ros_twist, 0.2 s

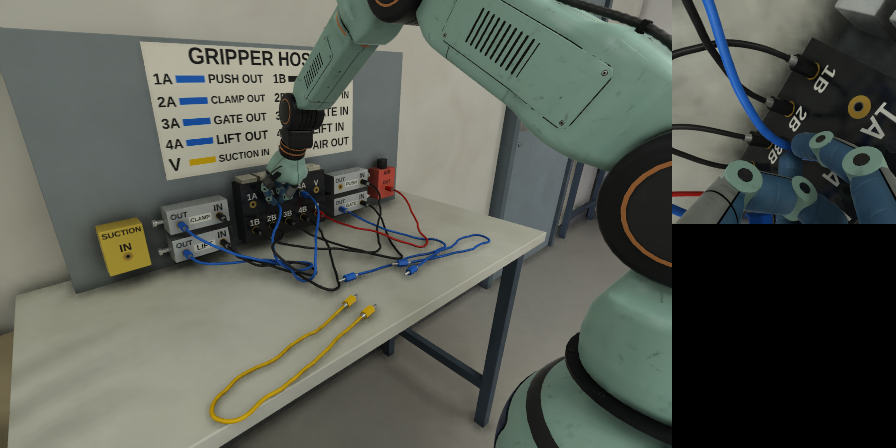R 707 -34 132, 45 1 -89, 89 0 45, 20, tips 0 28 100, 9 10 148, -8 10 148. Base. Camera -42 385 413, 72 -58 -37, -63 -78 -1

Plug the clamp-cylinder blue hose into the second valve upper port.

twist: {linear: {x: 0.000, y: 0.000, z: 0.000}, angular: {x: 0.00, y: 0.00, z: 0.00}}
gripper: {position: 0.032}
thumb: {thumb_x: 0.000, thumb_y: 0.000, thumb_z: 0.000}
index: {index_x: 0.110, index_y: 0.021, index_z: 0.026}
middle: {middle_x: -0.095, middle_y: 0.011, middle_z: 0.016}
cmd_vel: {linear: {x: -0.002, y: 0.000}, angular: {z: 0.00}}
